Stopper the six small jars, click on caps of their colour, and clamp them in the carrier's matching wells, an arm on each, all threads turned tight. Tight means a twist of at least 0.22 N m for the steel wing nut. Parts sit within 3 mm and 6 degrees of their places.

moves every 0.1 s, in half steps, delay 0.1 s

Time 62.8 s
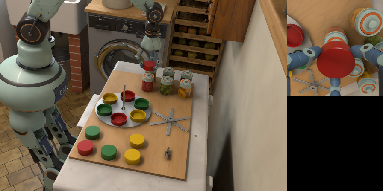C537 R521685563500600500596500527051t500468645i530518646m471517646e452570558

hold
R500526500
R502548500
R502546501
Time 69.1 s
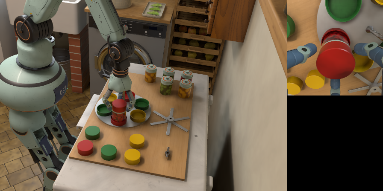C537 R491697499500600500587500550068t500458646i537522647m464521646e444568530

R500464500i500499500
R511452493
R527448483
R544466461
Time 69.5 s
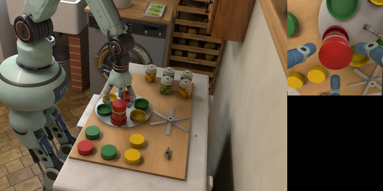C537 R492690498500600500587500550069t500458646i537521647m463522646e440566532

R557492435
R555522421
R546544417
R537560421
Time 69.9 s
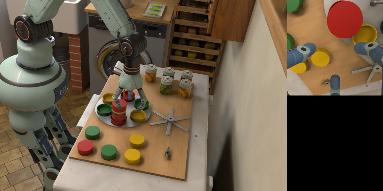C537 R503688486500600500587500549069t500458646i537521647m463522646e447572526

R531568425
R523560443
R514550464
R506530484
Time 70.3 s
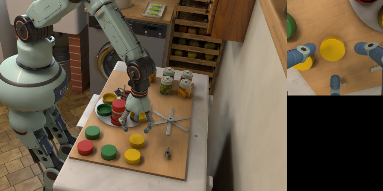C537 R510701471499600500587500550069t500458646i537521647m463522646e456586514

R503512495
hold
hold
R500518502
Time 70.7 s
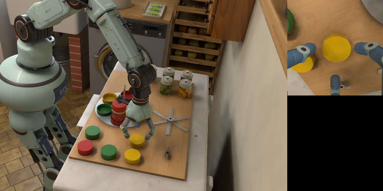C537 R511705468500600500587500550069t500458646i537521647m463522646e457589512

R500536502
R500542502
R500536500t500505500i495498500m504497500
R498528500
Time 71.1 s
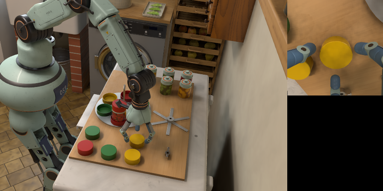C537 R511711469500600500587500550069t500458646i537521647m463522646e459593511

R500520500i495497500m504497500
Rt500505500i495497500m504498500
R500504500t500505500i495497500m504498500
Rt500505500i495497500m504498500
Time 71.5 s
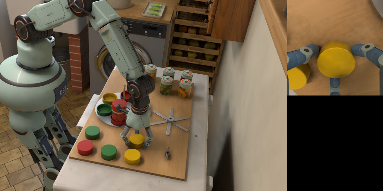C537 R511715469500600500587500550059t500463646i532519647m467519647e460595510

Rt500506498i491495497m509495497
Rt500520492i473484487m527485488
Rt500533484i459476473m541476474
Rt500537481i456475468m544475469
Ri457475469m543475470
R500498502i458475470
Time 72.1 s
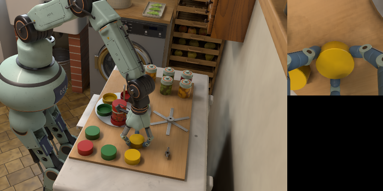C537 R511716469500600500587500550051t500467645i528517646m470518646e460595510

R502486508t500535482m543474470
R504474518
R507468546
R511464573
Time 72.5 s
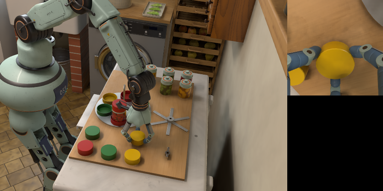C537 R511712472500600500587500549051t500467645i528517646m470518646e460593511

R515464591
R516468595
R514470595502500501500
R515470599
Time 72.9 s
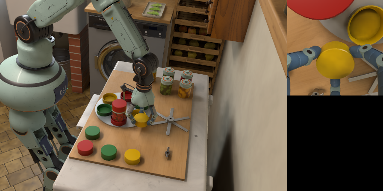C537 R514705491500600499587500550051t500467645i528517646m470518646e459584522

R515472599
R515474599
R513474600
R513476600
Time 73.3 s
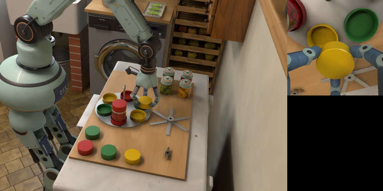C537 R518698516500600500587500549051t500467645i528517646m470518646e457576537

R513480600
R512482602
R511482600
R511480600
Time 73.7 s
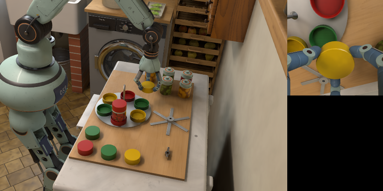C537 R520694536500600499587500549051t500467645i528517646m470518646e456574545

R509482601
R509480601
R510478602
R509478601
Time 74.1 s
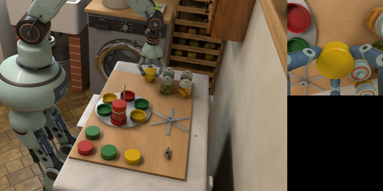C537 R522690557500600499587500549051t500467645i528517646m470518646e455572555

R509480601
R508482595
R508486578
R505494554
